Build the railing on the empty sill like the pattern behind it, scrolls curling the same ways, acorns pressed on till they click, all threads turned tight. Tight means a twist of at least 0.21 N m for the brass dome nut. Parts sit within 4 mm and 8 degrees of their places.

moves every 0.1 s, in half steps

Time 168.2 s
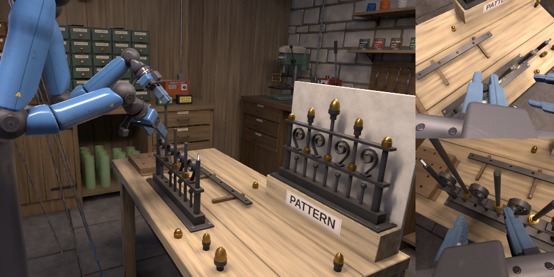C515 R458573537536569563587500451054e376546450 L464549569567571479470500405011e359552568

L499508502
L497510501
L498510499
L500508500
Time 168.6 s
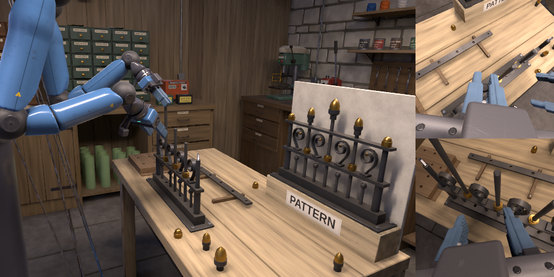C515 R458573537536569563587500451054e376546450 L464551569567571479470500405011e357552568

L500504500
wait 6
L500498500
hold
hold
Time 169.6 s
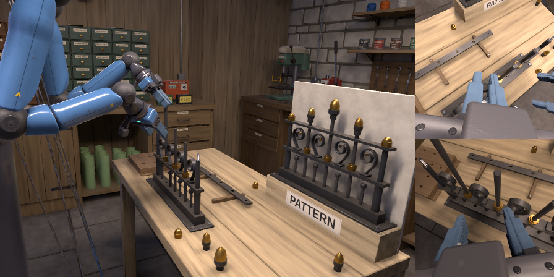C515 R458573537536569563587500451054e376546450 L464552569567571479470500405011e357552567

L500530500
L500564500
L500580500
L497576501
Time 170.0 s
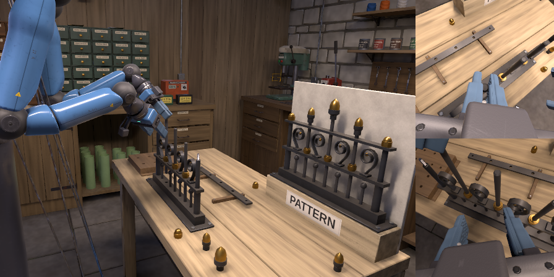C515 R458573537536569563587500451054e376546450 L464566569567571478470500405011e352552566

L497560501
L500542500
L500536500
L498536499
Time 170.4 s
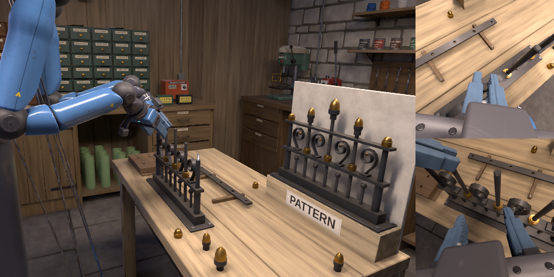C515 R458573537536569563587500451054e376546450 L464576569567571479470500405011e348552566

L498536499
L498532499
L498520499
hold
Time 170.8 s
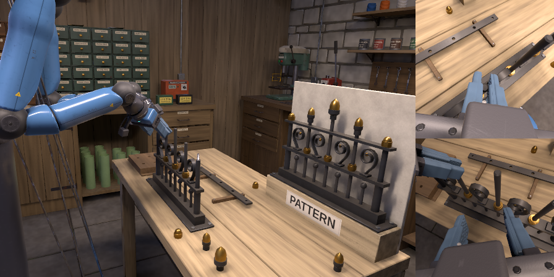C515 R458573537536569563587500451054e376546450 L464582569567571479470500405011e347552565

hold
hold
L500500500500500500500
hold
hold
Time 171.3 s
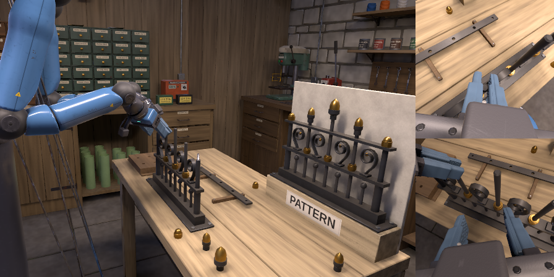C515 R458573537536569563587500451054e376546450 L464582569568571479470500405011e347552565

hold
L500498500
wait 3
R500494500500498500496 L500498500500500500529
R498474499500494500500 L500500500
R497452501499490502500 L500502500
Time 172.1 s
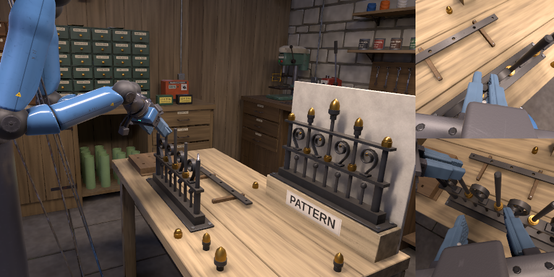C515 R458571537534569564588500453054e376546451 L464582569567571479470500405011e347552565

R499448502497490501500
R500458500497492501500 L499496502
R500478500 L499474502
L498452504
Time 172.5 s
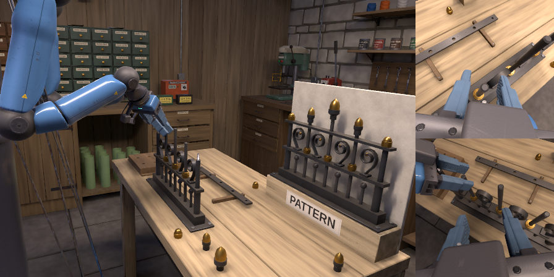C515 R458562537530570565591500458050e379548454 L464579569567571479470500405040e347552565

L490442522
L481440544500498500500
L473436567497492496500
L468430585496484491500
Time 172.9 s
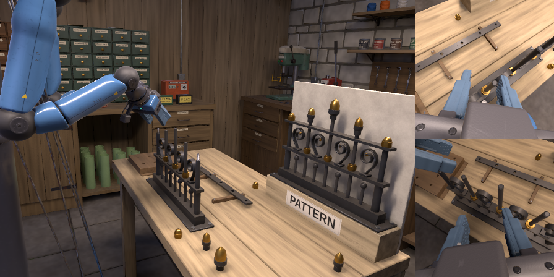C515 R458562537530570565591500458050e379548454 L460566578569570480472500404040e348552565

L465430595496476486500
L464430596496468482500
L465432599496460478500
L466432602499454477500
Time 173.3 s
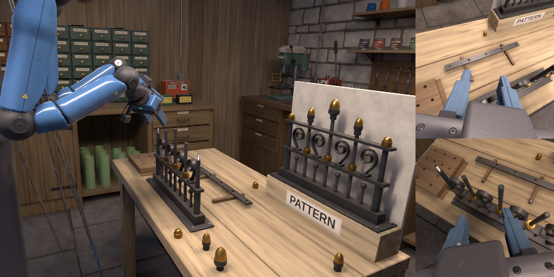C515 R458562537530570565591500458050e379548454 L452551599580559495495499400040e345552562

L466432606501450478500
R500498500 L465432611503448477500
L464436613505446478500
L462438613507444479500
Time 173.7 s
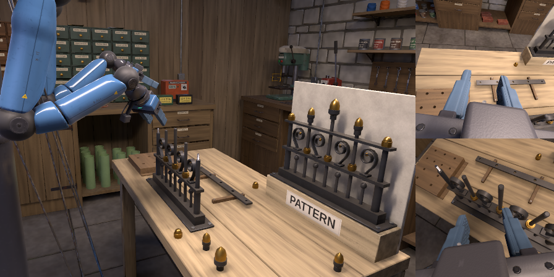C515 R458562537530570565591500458050e379548454 L443536623585545528532498405040e344551559

L457438613509444484500
L454438611509446487500
L450438609509450491500
L446436605508452493500
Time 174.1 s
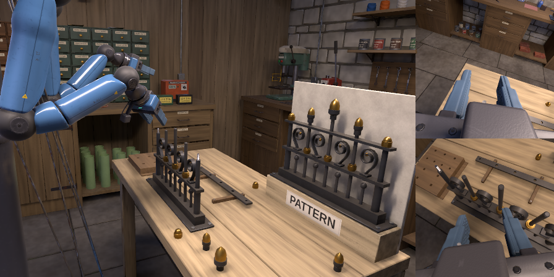C515 R458562537530570565591500458050e379548454 L433523646571535561566499425040e349552564

L442436600507456495500
L439436597506462497500
L438436594504466497500
L442440587504472497500
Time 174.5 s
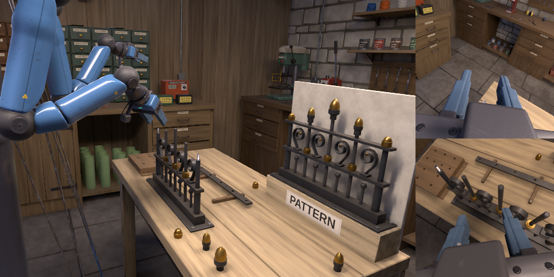C515 R458562537530570565591500458050e379548454 L421511665554530579583500444040e359551577

L456450569503482499500
L471464550
L486480526
hold
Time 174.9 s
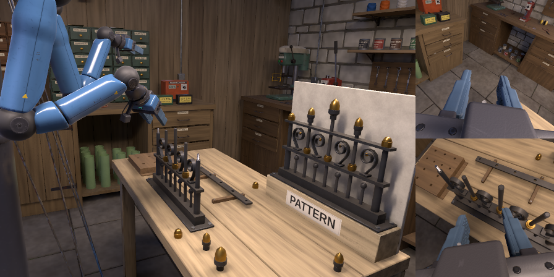C515 R458562537530570565591500458050e379548454 L412501678545529584588500453040e363549588

hold
hold
hold
hold
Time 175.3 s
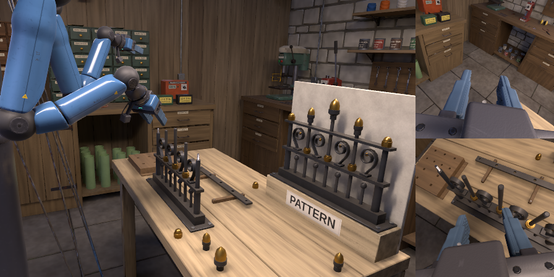C515 R458562537530570565591500458050e379548454 L412501678545529585588500453040e363549588

R502500501 L499502502
hold
hold
hold
B501499500
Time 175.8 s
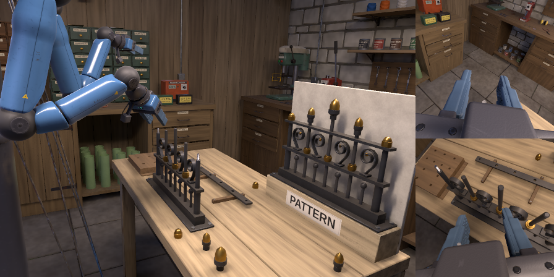C515 R458562537530570565591500458050e379548455 L412501679545529585588500453040e363549587

B506496500
B512493500
B519489500
B524485500
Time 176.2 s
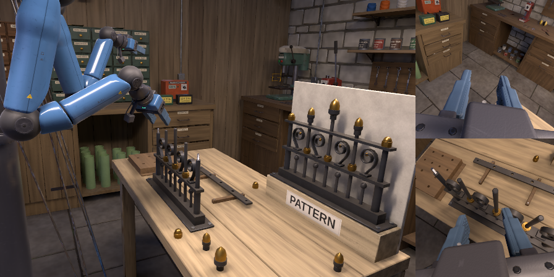C515 R462562536530570565591499458050e384548454 L416501678545529585588500453040e369549587

B529482500
B533480500
B536478500
B537477500
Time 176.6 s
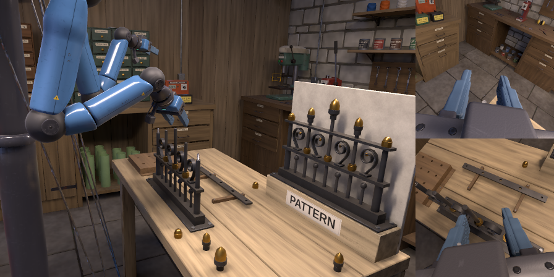C515 R480562535530570565591500458050e401548453 L434501677545529585588500453040e385549586

B538477501
B538477501
B537478500
B534479500
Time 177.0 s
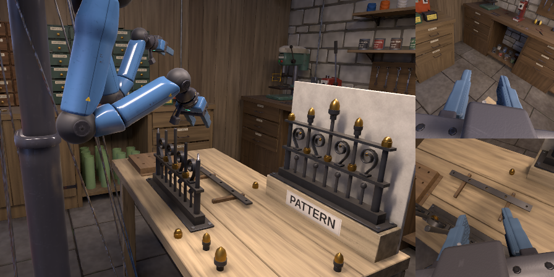C515 R500562534530570565591500458050e421548452 L454501676545529585588500453040e405549585

B531481500
B527483500
B522486500
B516490500
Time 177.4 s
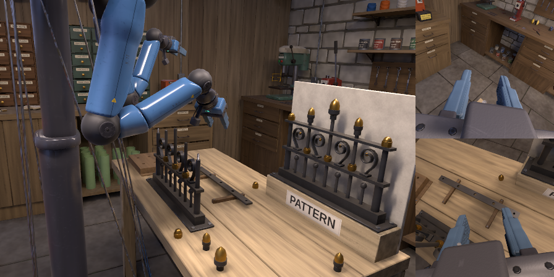C515 R515562533530570565591500458050e435548451 L469501675545529585588500453040e419549583

B511494500
hold
hold
hold
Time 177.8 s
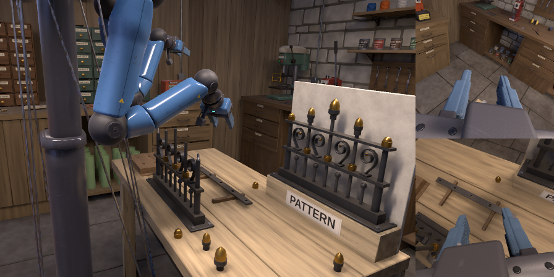C515 R518562533530570565591500458050e438548451 L472501675545529585588500453040e422549583

hold
hold
hold
hold
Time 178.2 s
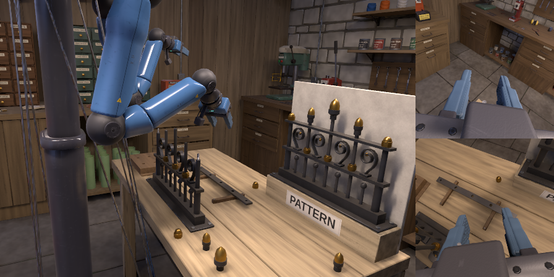C515 R517562533530570565591500458050e438548451 L471501674545529585588500453040e422549583

hold
hold
hold
hold
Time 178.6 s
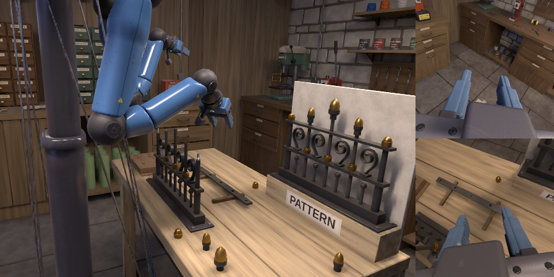C515 R517562533530570565591500458050e438548451 L471501675545529585588500453040e422549583

R500508500e500508500 L500508500e500508500
R500524500e500524500 L503524499e500524500
R500540500e498538499 L501540498e499538497
R500546500e498542499 L500546500e497544496
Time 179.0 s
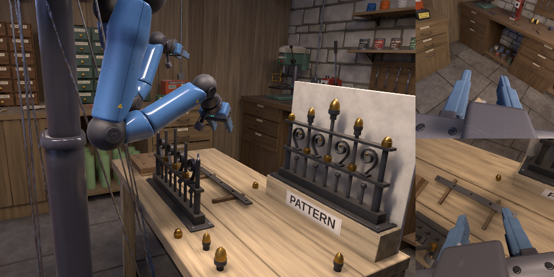C515 R517567533530570565591500458050e438552450 L471506674545529585588500453040e422553583

R500544500e500542500 L499544502e498542499
R500534500e502542501 L499534502e503540506
R500518500e504528502 L498518499e503526506
hold
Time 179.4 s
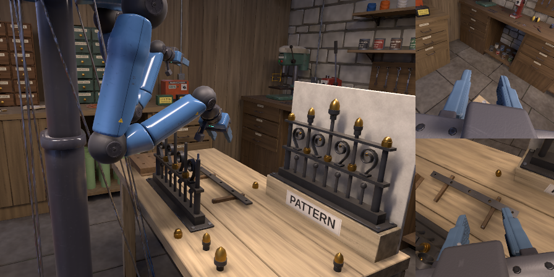C515 R517575533530570565591500458050e438561451 L471514675545529585588500453040e422562584

hold
hold
hold
R500504504
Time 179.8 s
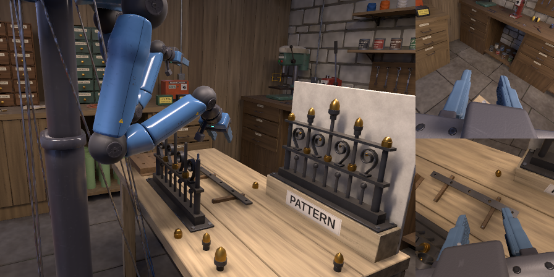C515 R517575533530570565591500458050e438560451 L471514674545529585588500453040e422561583

R505522528495494502500
R512540554489484503500
R514554576480470503500
R512562588471460503500
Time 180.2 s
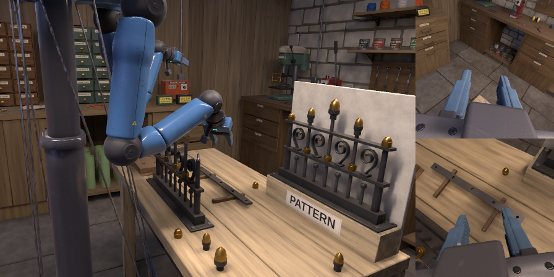C515 R519583543521576562595498470050e450563457 L471514674545529585588500453040e422561583

R510566592474460502500
R506568590481462501500
R505572584488454501500
R506574578496442503500
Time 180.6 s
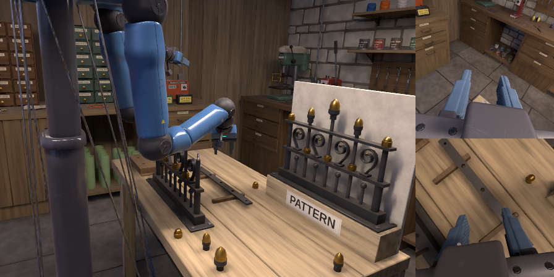C515 R520598563502585553600496502050e467564474 L471514675545529585588500453040e422561583

R508578570502442505500
R509582564505448507500
R509588550506460506500
R509590534505472503500
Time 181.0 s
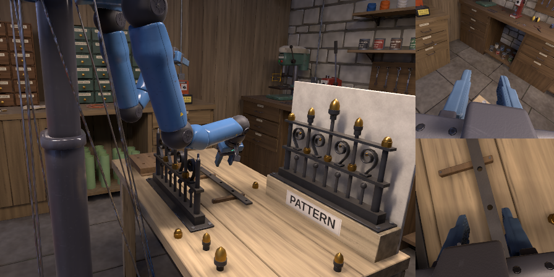C515 R521617578478583550591500540050e481559489 L471514675545529585588500453040e422561583

R505576516502486501500 L500500500
R501554503
R499528497
hold
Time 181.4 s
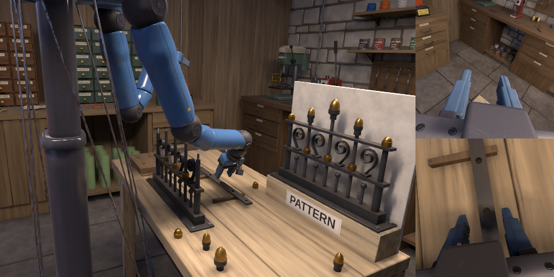C515 R522629580474583549589500546050e486556494 L471514675545529585588500453040e422561583

R501500498
hold
hold
hold
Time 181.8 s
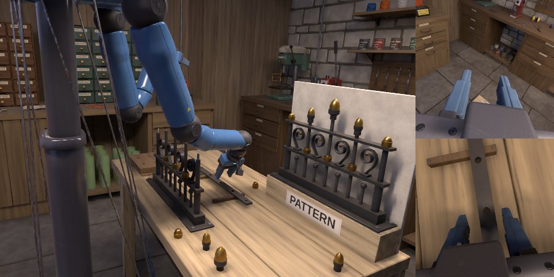C515 R522629580474583550589500546050e486557494 L471514675545529585588500453040e422561583

R498520508502500501500
R496538516
R494544520
R492542519
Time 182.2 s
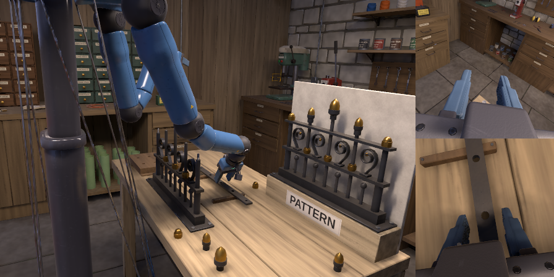C515 R521635582474582550589500546050e489554499 L471514674545529585588500453040e422561583

R492534514
R495524509
R498512504
hold
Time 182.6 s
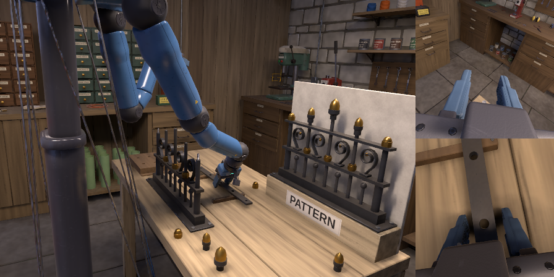C515 R520642585474582550589500546050e492551504 L471514675545529585588500453040e422561583

R500500500
hold
hold
R500500500500498500460
R500500500500498500460
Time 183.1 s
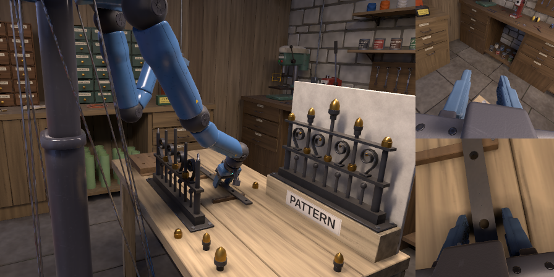C515 R520642585473582550588500547050e492550504 L471514675545529585588500453040e422561583

R500498500500500500460
hold
R498500499500500500460
R498500499500500500467
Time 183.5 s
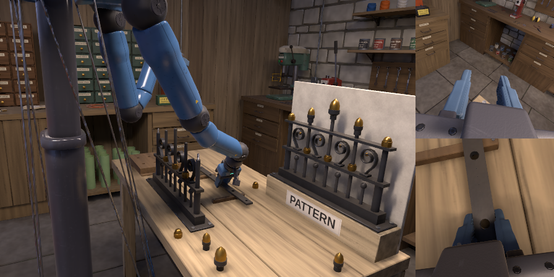C515 R520642585474582550589500546030e492550504 L471514674545529585588500453040e422561583

hold
hold
R500494500
R500468500
R500434500
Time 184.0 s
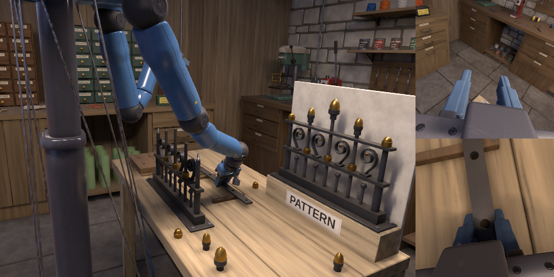C515 R520641585473583550589501546030e490552502 L471514675545529585588500453040e422561583

R492406498
R483390493
R473386488504502502500
R461384484
